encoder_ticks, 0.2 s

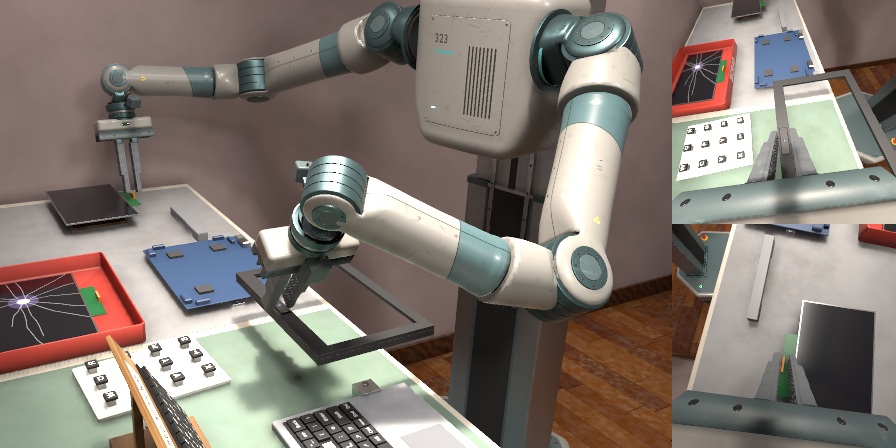R joints 22 68 -11 66 -96 95 -98, 488 -696 40, 5 29 -96, 99 -16 0, 15. L joints 45 24 -32 90 -101 99 -58, 620 96 88, -12 -59 -80, -98 20 0, 22. Torso joints 725. Base. Camera 1152 838 531, -61 -71 -34, -76 64 3
2299,2827,1925,2801,952,3132,936,15,2566,2324,1683,3070,898,3176,1392,22,725,0,0,2048

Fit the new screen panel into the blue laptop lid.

2293,2822,1923,2797,950,3123,932,15,2566,2324,1683,3069,898,3177,1392,0,725,0,0,2048
